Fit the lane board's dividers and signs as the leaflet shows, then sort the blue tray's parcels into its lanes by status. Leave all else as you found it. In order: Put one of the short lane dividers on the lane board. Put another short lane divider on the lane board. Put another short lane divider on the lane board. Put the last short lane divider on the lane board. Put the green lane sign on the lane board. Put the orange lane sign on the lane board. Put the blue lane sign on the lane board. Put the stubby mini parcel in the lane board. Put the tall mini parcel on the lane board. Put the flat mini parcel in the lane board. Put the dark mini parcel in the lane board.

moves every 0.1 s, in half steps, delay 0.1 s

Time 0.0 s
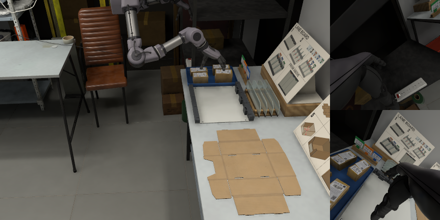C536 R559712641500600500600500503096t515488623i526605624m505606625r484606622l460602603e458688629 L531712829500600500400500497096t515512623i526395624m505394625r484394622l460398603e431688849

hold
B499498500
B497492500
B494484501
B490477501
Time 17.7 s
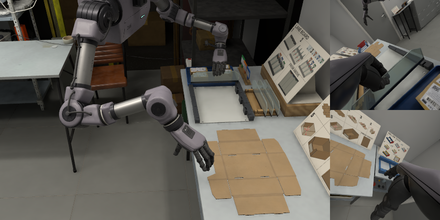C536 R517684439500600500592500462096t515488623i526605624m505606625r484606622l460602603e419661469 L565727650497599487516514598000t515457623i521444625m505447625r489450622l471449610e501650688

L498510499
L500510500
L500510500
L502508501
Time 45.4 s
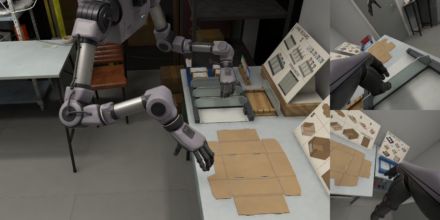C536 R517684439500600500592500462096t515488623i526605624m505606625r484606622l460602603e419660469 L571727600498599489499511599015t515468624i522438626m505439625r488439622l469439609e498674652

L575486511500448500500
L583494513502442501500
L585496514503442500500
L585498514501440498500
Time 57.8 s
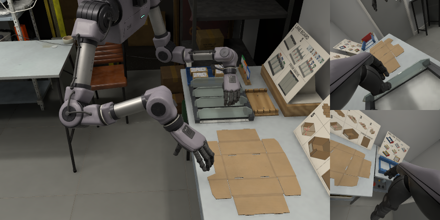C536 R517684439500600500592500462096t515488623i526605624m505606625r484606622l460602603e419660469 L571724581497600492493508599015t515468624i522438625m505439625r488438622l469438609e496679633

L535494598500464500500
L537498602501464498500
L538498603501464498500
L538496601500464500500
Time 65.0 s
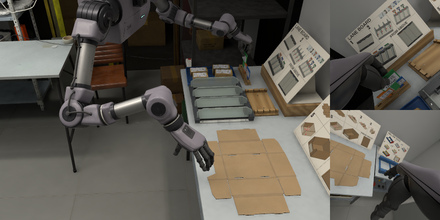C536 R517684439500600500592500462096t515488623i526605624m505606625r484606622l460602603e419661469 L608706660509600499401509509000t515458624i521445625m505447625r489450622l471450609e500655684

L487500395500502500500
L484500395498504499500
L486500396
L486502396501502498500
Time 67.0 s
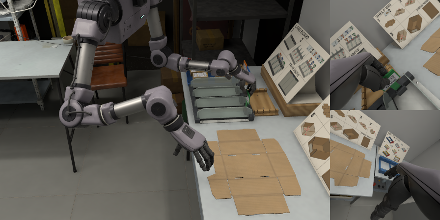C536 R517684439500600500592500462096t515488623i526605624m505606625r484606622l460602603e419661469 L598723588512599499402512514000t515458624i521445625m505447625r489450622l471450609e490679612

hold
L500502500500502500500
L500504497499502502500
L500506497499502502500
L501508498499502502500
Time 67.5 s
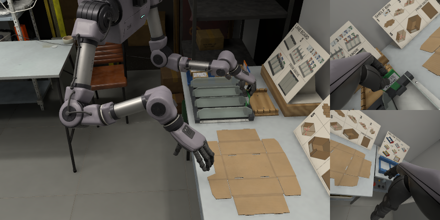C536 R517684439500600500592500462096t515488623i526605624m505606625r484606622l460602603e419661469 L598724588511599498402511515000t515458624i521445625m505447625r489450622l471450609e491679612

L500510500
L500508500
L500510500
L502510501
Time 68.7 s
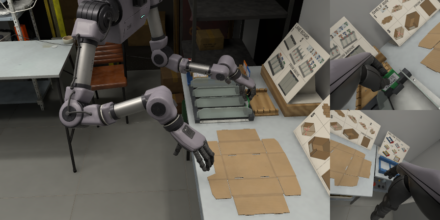C536 R517684439500600500592500462096t515488623i526605624m505606625r484606622l460602603e419661469 L598730588510599498402511516000t515458624i521445625m505447625r489450622l471450609e491679613

L500510500
L501510498
L500508500
L500508500
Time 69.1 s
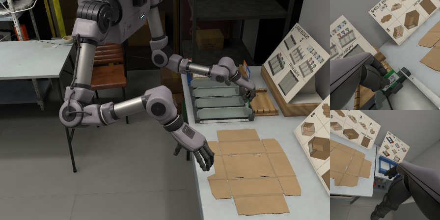C536 R517684439500600500592500462096t515488623i526605624m505606625r484606622l460602603e419660469 L599732588511599498402511516000t515458624i521445625m505447625r489450622l471450609e492679613

L498510499
L498500499
L497500500
hold
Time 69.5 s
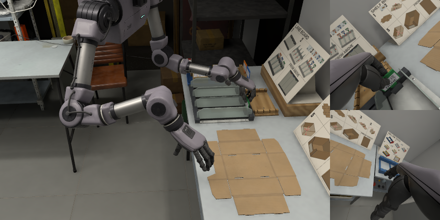C536 R517684439500600500592500462096t515488623i526605624m505606625r484606622l460602603e419661469 L599732588511599498402511516000t515458624i521445625m505447625r489450622l471450609e492679613

Lt506462477i498526486
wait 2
Lt503473487i499518492m500508496r500505498
L498500499500498500500t501493498i500504499m500502499r500501500
L498500499500496500500t500501500i500499500m500499500r500499500
L500500500500494500500l500499500
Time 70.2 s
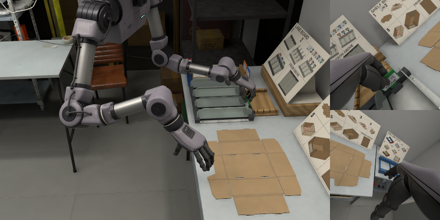C536 R517684439500600500592500462096t515488623i526605624m505606625r484606622l460602603e419661469 L598732588511599498402511515000t515460624i521444626m505447625r489449622l471450609e491679613

L500500500500494500500i500499500m500499500r500499500l500498500
L500500500500492500500t500500499m500499500r500499500
L500498500500490500500t500503500i500497500m500496500r500496500l499496500
L501492498500492500500t500507500i501494499m500493500r499491500l498492500
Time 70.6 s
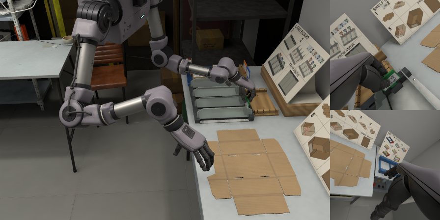C536 R517684439500600500592500462096t515488623i526605624m505606625r484606622l460602603e419661469 L598732588511599499401511509003t515462624i521442626m505445625r489448622l471448609e491679612

L500474500500494500500i500495500r499491499l499494500
L500458506500494500500i500498500m500497500l499494500
L505454525t500501500r500498500l499495500
L511456546502498501500i500501500
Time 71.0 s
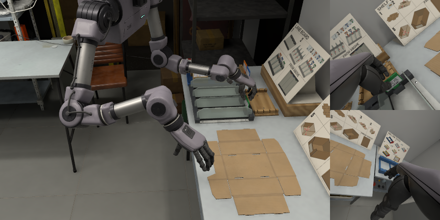C536 R517684439500600500592500462096t515488623i526605624m505606625r484606622l460602603e419660469 L598725589511599499401511504015t515468624i522438625m505439625r488438621l469440609e491679612

L516468574502498501500
L519486592
L518496602499498502500
L520498606500496503500
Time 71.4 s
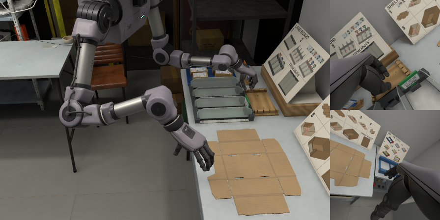C536 R517684439500600500592500462096t515488623i526605624m505606625r484606622l460602603e419660469 L602720606510599500401510503015t515468624i522438626m505439625r488438622l469437609e495679629

L520498606
L520498603
L520498603499498502500
L520498606499496502500
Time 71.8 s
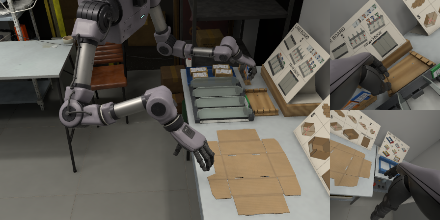C536 R517684439500600500592500462096t515488623i526605624m505606625r484606622l460602603e419660469 L606719629509600500400509502015t515468624i522438626m505439625r488438622l469437609e499675650

L520498606502496501500
L520498603
L520500603502498501500
L520500603
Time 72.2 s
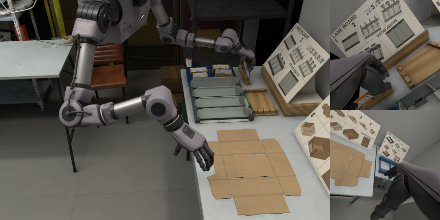C536 R517684439500600500592500462096t515488623i526605624m505606625r484606622l460602603e419660469 L611719652507600500400507499015t515468624i522438626m505439625r488438622l469437609e503666667

L520498603500498500500
L520498603499496502500
L518504594
L516514577502498501500
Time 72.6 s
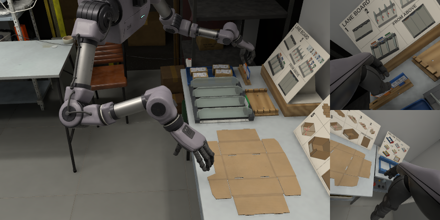C536 R517684439500600500592500462096t515488623i526605624m505606625r484606622l460602603e419660469 L615719675506600500400506497015t515468624i522438626m505439625r488438622l469437609e508657677

L510522547
L503524521
L501518508
L500508503
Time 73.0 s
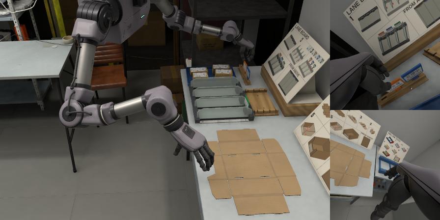C536 R517684439500600500592500462096t515488623i526605624m505606625r484606622l460602603e419661469 L617724684505600500400505497015t515468624i522438626m505439625r488438622l469437609e512657675

L501502498
hold
hold
hold
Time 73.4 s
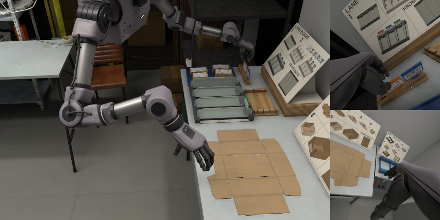C536 R517684439500600500592500462096t515488623i526605624m505606625r484606622l460602603e419661469 L617724684505600500400505497015t515468624i522438626m505439625r488438622l469437609e512657675

L497508500
L496518499
L496526499
L498528499
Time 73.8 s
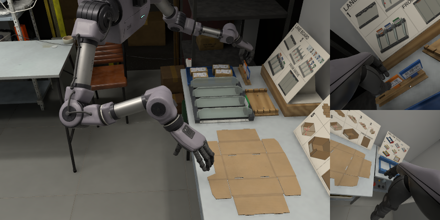C536 R517684439500600500592500462096t515488623i526605624m505606625r484606622l460602603e419661469 L616727684505600500400505497015t515468624i522438626m505439625r488438622l469437609e512658674

L498524499
L497518500
hold
hold
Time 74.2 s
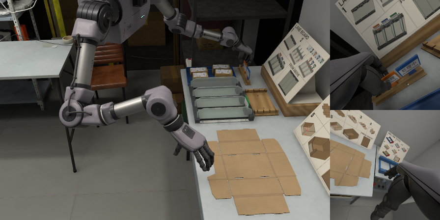C536 R517684439500600500592500462096t515488623i526605624m505606625r484606622l460602603e419661469 L616732684505600500400505497015t515468624i522438626m505439625r488438622l469437609e513659671

hold
Lt500497500i500504500m500504500r500504500l501503500
L500500500500502500500t500496500i499506500m500505500r500505500l501504500
L500500500500504500500t500496500i499506500m500505500r500505500l501504500
L500500500500506500500t500496500i499506500m500505500r500505500l501505500
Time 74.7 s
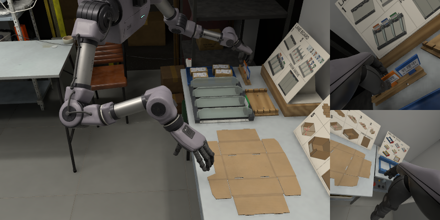C536 R517684439500600500592500462096t515488623i526605624m505606625r484606622l460602603e419661469 L616732684505600500400505498007t515465624i521443626m505443625r488442622l469440609e513659671

L500500500500506500500t500496501i499506500m500505500r500505500l501505500
L500500500500506500500t500496500i500502499m500505499r500505500l501505500
L497500500500508500500t500499499i500504498m500501499r500504500l501505500
L497500500500508500500t502483493i499512495m500505498r501506500l501506500
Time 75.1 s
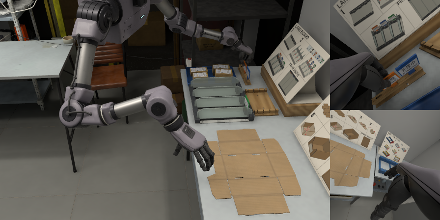C536 R517684439500600500592500462096t515488623i526605624m505606625r484606622l460602603e419660469 L616732684506600500400506502002t515462625i521446627m505446626r489447622l470445609e513659671

L497496500t504467482i498520490m500509495r500505498
L496486502500502500500t507457473i498525486m500512493r501507497
L497466503500502500500t507459475i498526486r501508496
L497444503i498528485
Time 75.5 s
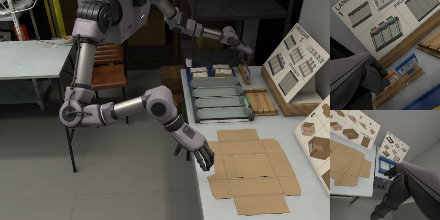C536 R517684439500600500592500462096t515488623i526605624m505606625r484606622l460602603e419660469 L616729684506600500400506506000t515460623i521447626m505448625r489449622l472451609e512657674

L493432502
L488422498
L488428498
L490444499
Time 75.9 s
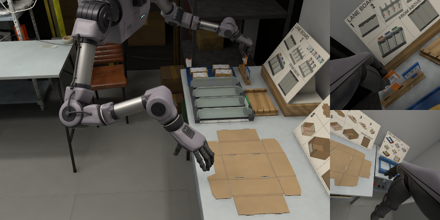C536 R517684439500600500592500462096t515488623i526605624m505606625r484606622l460602603e419660469 L614716684506600500400506506000t515459623i521446626m505448625r489451622l472451609e508651683

L496470499
L498490499
hold
hold
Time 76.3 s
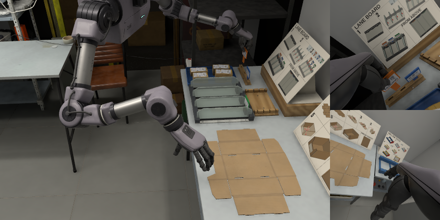C536 R517684439500600500592500462096t515488623i526605624m505606625r484606622l460602603e419660469 L613708684506600500400506506000t515459623i521446626m505448625r489451622l472451609e506645690

L493496484500502500500
L486492461
L476490432500504500500
L469490410500506497500
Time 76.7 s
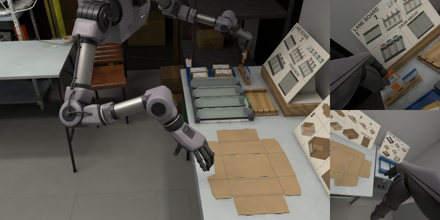C536 R517684439500600500592500462096t515488623i526605624m505606625r484606622l460602603e419661469 L611707678506600500400506507000t515459623i521446626m505448625r489451622l472451609e503646690

L465494399500506497500
L465500396501506498500
L464500394501506498500
L465502396498506499500
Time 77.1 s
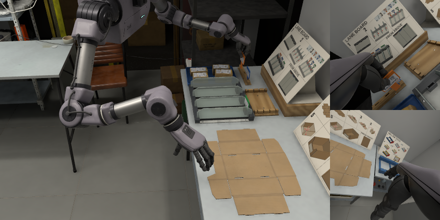C536 R517684439500600500592500462096t515488623i526605624m505606625r484606622l460602603e419661469 L603706656508600501401508512000t515459623i521446626m505448625r489451622l472451609e496657682

L470514412498506499500
L476530430t506461476i498529484m500511495
L485552459500502500500
L493566484
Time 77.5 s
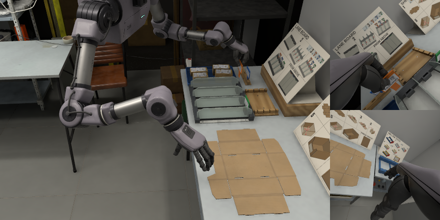C536 R517684439500600500592500462096t515488623i526605624m505606625r484606622l460602603e419661469 L597711638509600500402509515000t515459623i521446626m505448625r489451622l472451609e491669667

L498558499
L500542500
L500522500
L500508500
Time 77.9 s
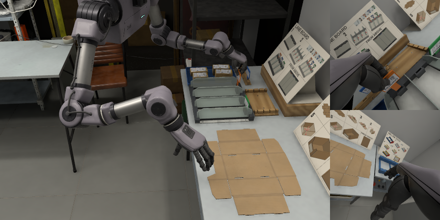C536 R517684439500600500592500462096t515488623i526605624m505606625r484606622l460602603e419661469 L597722637509600500402509515000t515459623i521446626m505448625r489451622l472451609e490672662

hold
hold
hold
L502502501501500498500
L500506503501500496500t506461477r501508496
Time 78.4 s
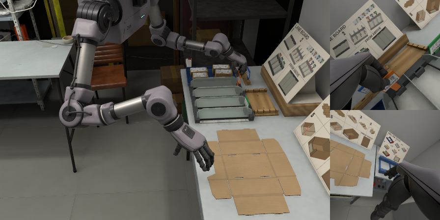C536 R517684439500600500592500462096t515488623i526605624m505606625r484606622l460602603e419661469 L597723637509600501402509515000t515459623i521446626m505448625r489451622l472451609e489672661

L499508502
L497510500
L500510500
L501512498
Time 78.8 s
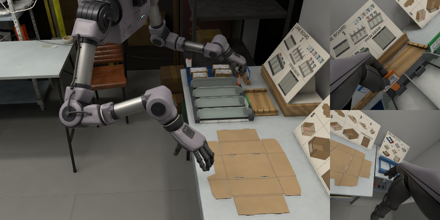C536 R517684439500600500592500462096t515488623i526605624m505606625r484606622l460602603e419661469 L597725637511599501402511515000t515459623i521446626m505448625r489451622l472451609e489673661

L501512498
L500510500
L502510501
L502510501
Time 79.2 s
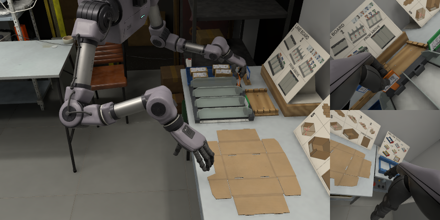C536 R517684439500600500592500462096t515488623i526605624m505606625r484606622l460602603e419661469 L597727637511599501402511515000t515459623i521446626m505448625r489451622l472451609e489673659

L500510500
L500512500
L500512500
L500510500
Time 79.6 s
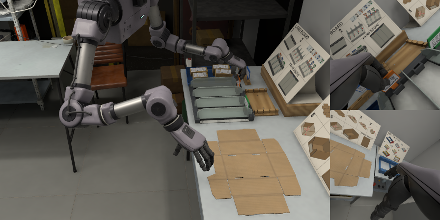C536 R517684439500600500592500462096t515488623i526605624m505606625r484606622l460602603e419661469 L597729637511599501402511515000t515459623i521446626m505448625r489451622l472451609e489674658

L500512500
L500512500
L500510500
L499508502
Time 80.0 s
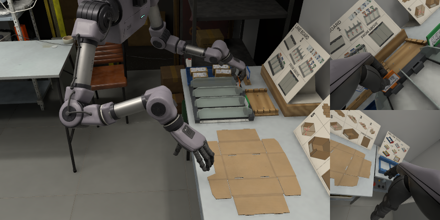C536 R517684439500600500592500462096t515488623i526605624m505606625r484606622l460602603e419661469 L597732637511599500402511515000t515459623i521446626m505448625r489451622l472451609e489674657

L499508502
L498500499
L497500500
hold
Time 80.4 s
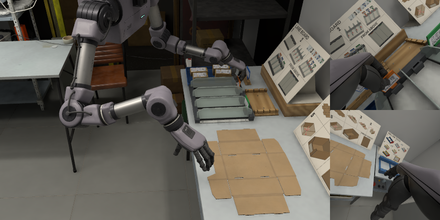C536 R517684439500600500592500462096t515488623i526605624m505606625r484606622l460602603e419661469 L597732637511599501402511515000t515459623i521446626m505448625r489451622l472451609e489674657

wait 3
Lt505463479i498527486m500509495
L500500500500498500500t502481492i499514494m500505497r500504498
Lt500501500i500500499m500501500r500499500
L500500500500496500500i500499500m500499500l500499500
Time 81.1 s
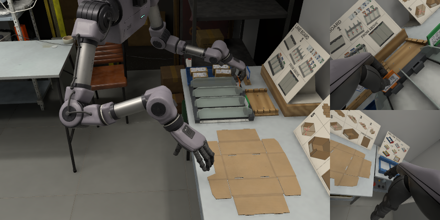C536 R517684439500600500592500462096t515488623i526605624m505606625r484606622l460602603e419661469 L597732637511599501402511515000t516461624i521445626m505448625r489451622l472451609e489674657

L500500500500494500500r500499500
L500500500500492500500t500500499i500499500m500499500r500499500l500498500
L500500500500490500500t500501500m500499500r500498500l499498500
L500496500501490498500t500505500i500495500m500494500r499494500l499495500
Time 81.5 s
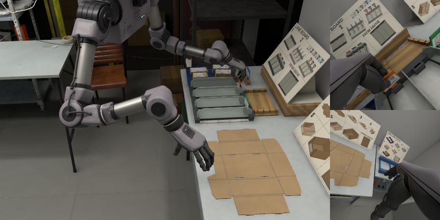C536 R517684439500600500592500462096t515488623i526605624m505606625r484606622l460602603e419661469 L597732638511599501401511509003t516463623i521444626m505446626r489448622l471450609e489675656

L500486500501492498500t499508500i501493499m500492499r499492499l498493500
L503468503500494500500t499506500i500495499r499491500l498490500
L510452513500494503500t500502501m500497500l498492500
L526452535500496503500t500499501
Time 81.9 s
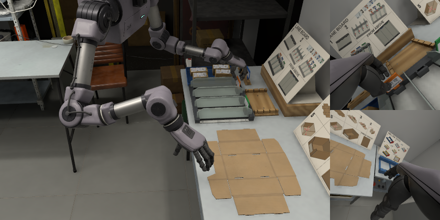C536 R517684439500600500592500462096t515488623i526605624m505606625r484606622l460602603e419660469 L598725639511599502401510503016t515469624i522438625m505439625r488439622l469439609e489674657

L541460556499496502500i500501500
L554474575497494503500
L561490586499494504500
L561500583499494504500
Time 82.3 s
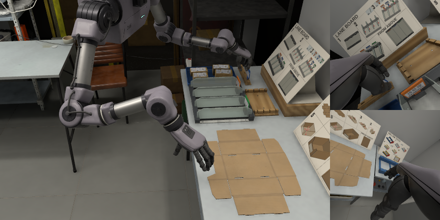C536 R517684439500600500592500462096t515488623i526605624m505606625r484606622l460602603e419660469 L609720654508600501400508499015t515468625i522439625m505438625r488438622l469438609e500667667

L553508571497496503500
L534518550499496502500
L518524528
L506520508
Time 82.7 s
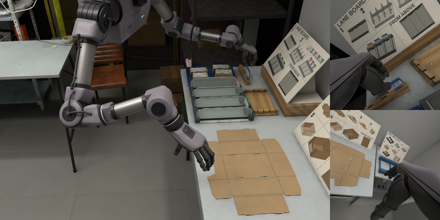C536 R517684439500600500592500462096t515488623i526605624m505606625r484606622l460602603e419661469 L617723666506600500400506496015t515468625i522439625m505438625r488438622l469438609e509663667

L502512501
hold
L500502500
hold
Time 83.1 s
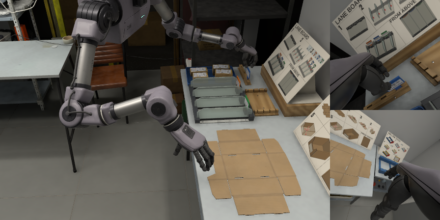C536 R517684439500600500592500462096t515488623i526605624m505606625r484606622l460602603e419661469 L617724666506600500400506496015t515468625i522439625m505438625r488438622l469438609e510664666

hold
hold
L500510500
L497520500
L496526499
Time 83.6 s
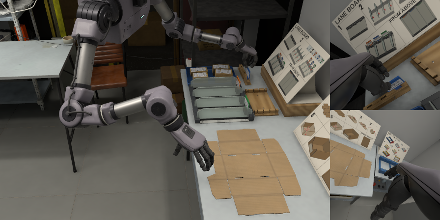C536 R517684439500600500592500462096t515488623i526605624m505606625r484606622l460602603e419661469 L617726666506600500400506496015t515468625i522439625m505438625r488438622l469438609e510664665

L497528497
L498522499
L500516500
L500510500
